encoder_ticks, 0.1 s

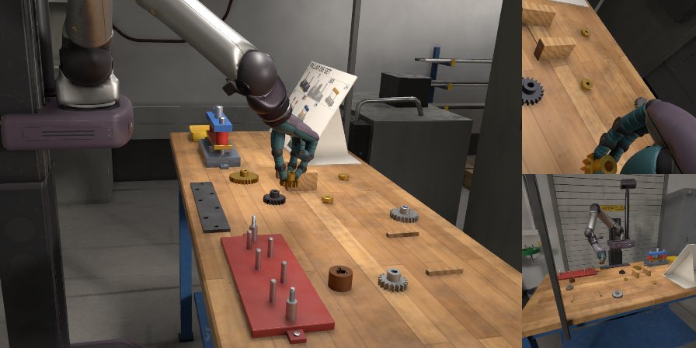R joints 79 50 43 93 9 39 -86, 468 -295 128, 0 0 -100, 87 50 1, 13, tips 15 32 124, 24 58 125, 6 62 125, -10 43 56, -22 42 51. Torso joints 762. Base. Camera 181 -1253 447, 22 92 -31, 97 -22 4
2942,2614,2534,3106,2149,2489,1067,13,15,32,124,24,58,125,6,62,125,-10,43,56,-22,42,51,762,0,0,2048

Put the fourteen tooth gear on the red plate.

3023,2630,2525,3068,2136,2561,1010,0,17,51,118,22,49,121,6,52,121,-11,43,56,-22,42,50,762,0,0,2048
